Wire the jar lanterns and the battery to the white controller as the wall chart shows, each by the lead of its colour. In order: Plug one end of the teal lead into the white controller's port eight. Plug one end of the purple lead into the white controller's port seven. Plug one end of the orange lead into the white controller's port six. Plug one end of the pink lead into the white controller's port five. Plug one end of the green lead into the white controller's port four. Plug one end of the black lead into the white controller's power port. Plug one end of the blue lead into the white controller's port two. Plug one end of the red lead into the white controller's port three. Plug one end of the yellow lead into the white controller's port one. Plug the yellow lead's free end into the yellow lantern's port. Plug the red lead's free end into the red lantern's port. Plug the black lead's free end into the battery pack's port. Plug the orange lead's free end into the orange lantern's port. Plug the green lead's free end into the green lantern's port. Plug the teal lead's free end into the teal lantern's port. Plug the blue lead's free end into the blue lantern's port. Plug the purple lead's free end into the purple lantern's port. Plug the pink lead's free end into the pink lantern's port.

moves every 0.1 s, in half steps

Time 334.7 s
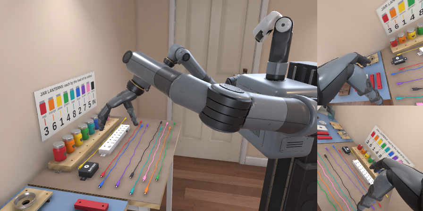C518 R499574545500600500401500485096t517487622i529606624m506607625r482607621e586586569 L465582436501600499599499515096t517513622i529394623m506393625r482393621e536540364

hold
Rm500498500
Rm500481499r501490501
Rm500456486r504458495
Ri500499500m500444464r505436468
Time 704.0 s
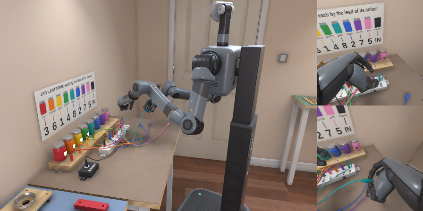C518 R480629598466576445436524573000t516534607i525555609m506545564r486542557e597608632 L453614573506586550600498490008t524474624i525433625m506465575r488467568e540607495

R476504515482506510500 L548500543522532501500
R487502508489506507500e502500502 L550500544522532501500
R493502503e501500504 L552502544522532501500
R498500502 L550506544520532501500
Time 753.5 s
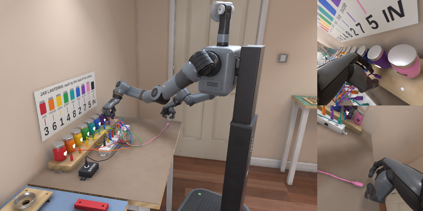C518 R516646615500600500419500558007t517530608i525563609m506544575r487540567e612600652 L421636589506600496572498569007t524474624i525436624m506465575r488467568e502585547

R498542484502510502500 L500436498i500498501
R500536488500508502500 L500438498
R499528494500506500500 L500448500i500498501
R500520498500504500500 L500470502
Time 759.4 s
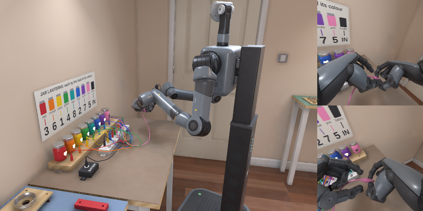C518 R477629599462571441437527573000t516535607i525556608m506545564r486543556e597608633 L475621591530571564587507452009t524474624i525433625m506465575r488467568e547605488

L499514496
L498506498500500500500
hold
L500500500
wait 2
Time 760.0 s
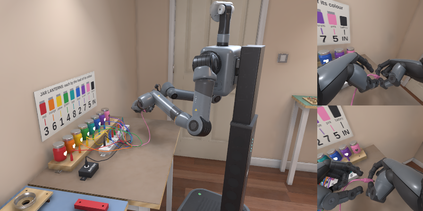C518 R477629599462571441437527573000t516535607i525556608m506545564r486543556e597608633 L475623591530571564587507452009t524474624i525433625m506465575r488467568e547605488

hold
hold
L503504505504498501500
L507506509508496499500
L509508509510496499500
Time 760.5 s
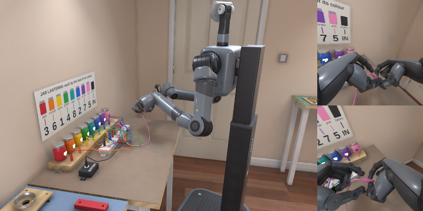C518 R477629599462571441437527573000t516535607i525556608m506545564r486543556e597608633 L476623592529568567588508454009t524474624i525433625m506465575r488467568e549606488

L507506507
L503504505504498501500
hold
hold
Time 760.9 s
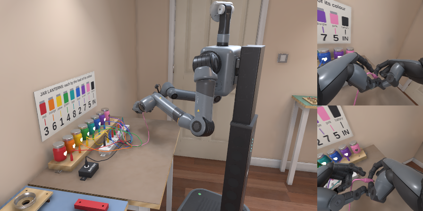C518 R477629599462571441437527573000t516535607i525556608m506545564r486543556e597608633 L476624593528566570589510455008t524474624i525433625m506465575r488467568e551606489

hold
Lt500495500i500503500
Lt499491499i499506498
hold
Lt500491498i499506498
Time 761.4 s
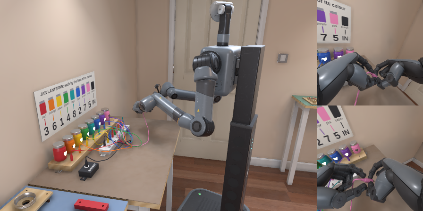C518 R477629599462571441437527573000t516535607i525556608m506545564r486543556e597608633 L476624593528566570589510455000t523467623i525438623m506465575r488467568e551606489

Lt501491498i499506498
Lt501492498
Lt501493499i499506498
Lt501493499
Lt501493499
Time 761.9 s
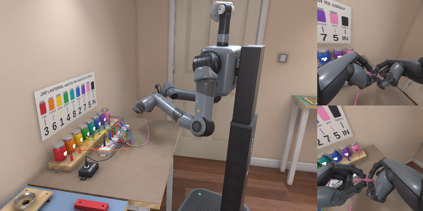C518 R477629599462571441437527573000t516535607i525556608m506545564r486543556e597608633 L476624593528566570589510455000t524460623i525441623m506465575r488467568e551606489

Lt501493498
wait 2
Rt502503499i500496498
Rt499500500i500499500
Rt500499500i500501500
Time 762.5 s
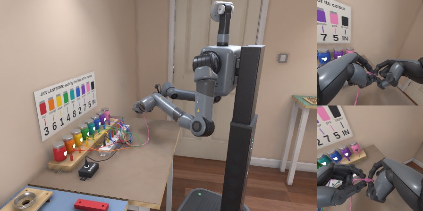C518 R477629599462571441437527573000t516534607i525557609m506545564r486543556e597608633 L476624593528566570589510455000t524460623i525440623m506465575r488467568e551606489

Rt500498500i500502500
Rt500498500
Rt500497500i500502500
Rt500496500i500504500
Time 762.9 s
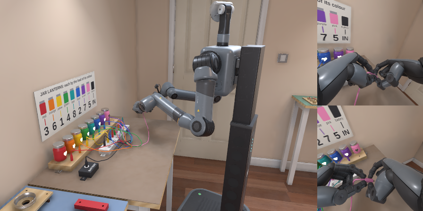C518 R477629599462571441437527573003t516532607i525559609m506545564r486543556e597608633 L476624593528566570589510455000t524460623i525440623m506465575r488467568e551606489

Rt500498500i500504499
hold
Rt501500500m500499503r500499503
Ri500501500m500499507r500498506
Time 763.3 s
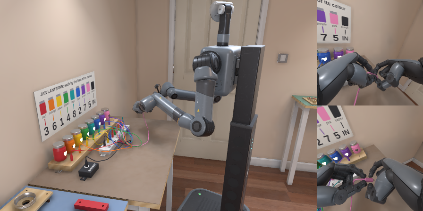C518 R477629599462571441437527573007t516530607i525563608m506544565r486543557e597608633 L476624593528566570589510455000t524460623i525440623m506465575r488467568e551606489

Ri500500501m500498507r500498507
Rt501499501i500500501m500500506r500498507
Rm500501505r500499505
R505496509
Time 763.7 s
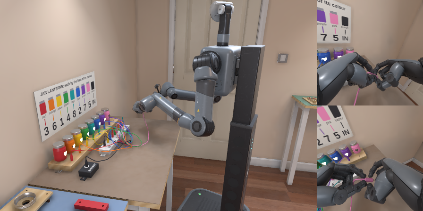C518 R477629599462571441437527573007t517529608i525563609m506544573r487540566e597608633 L476624593528566570589510455000t524460623i525440623m506465575r488467568e551606489

R513492522
R521482537502498500500m500500501r500500501
R525472552507496497500
R524462560513492494500 L495492503496496499500
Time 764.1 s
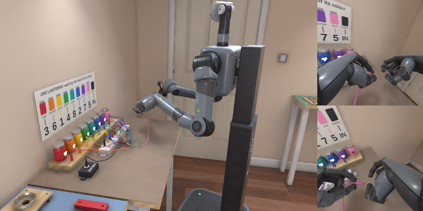C518 R482624608464573443436525573008t517529608i525563609m506544574r487540567e601607637 L476624593528566569589510455000t524460623i525441623m506465575r488467568e551606489

R521456564523488491500 L483482506488486498500
R517452563530486488500 L472474510482476497500
R512450560530484486500e473466561 L464474513478472495500
R510448560530484486500e469462560 L460478514478470495500
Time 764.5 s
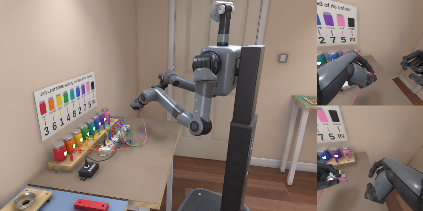C518 R486614622476587456430515570008t517529608i525563609m506544575r487540567e598602649 L469619595518575564595502470000t524460623i525441623m506465575r488467568e550609498

R507448562530484486500 L458482514478468497500e466510554
R504448559530484488500 L457484516478468497500e448502539
R502448559530484488500 L455486516478470497500e442498540
R502448559532484486500 L455488516478470497500e439494546
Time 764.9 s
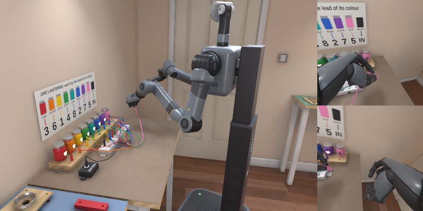C518 R487605634486595473424508564008t517529608i525563609m506544575r487540567e592593659 L461617597508583556599497490000t524460623i525441623m506465575r488467568e540610508

R499450561530486486500 L455492516478470495500e434488541
R498462560528486488500 L455494516478470495500e433482543
R496480554526488490500 L455496518478470497500e435480547
R496500540519490493500 L455498518478470497500e433474545
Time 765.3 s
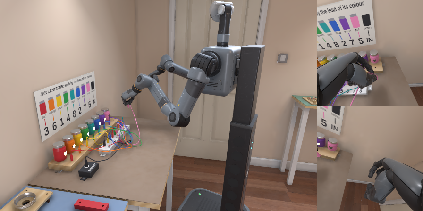C518 R487597648498600495418501557008t517529608i525563609m506544575r487540567e587585667 L450616601499591541598494517000t524460623i525441623m506465575r488467568e527607518

R497514522513492496500 L453500516478470497500e435468547
R499516508508496497500 L453502516478470497500e445468557
R500510500 L455506518478470495500e449464559
L457510518478470495500e446456555
